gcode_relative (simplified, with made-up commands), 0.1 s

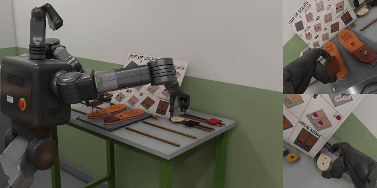R 612 -270 52, 0 1 -100, 100 1 0, 74, tips 15 2 124, 24 91 126, 7 92 125, -10 41 66, -21 39 59. L 364 62 88, 0 0 -100, -100 -1 0, 61, tips 15 -9 124, 24 -85 126, 7 -85 126, -10 -43 56, -22 -41 51. Base. Camera -690 -1274 582, 70 67 -26, 69 -72 -1

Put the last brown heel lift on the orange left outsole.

T1 G91 G1 X0.0 Y0.0 Z0.0 A0.0 B0.0 C0.0 S75.1
T2 G91 G1 X0.0 Y0.0 Z0.0 A0.0 B0.0 C0.0 S45.7
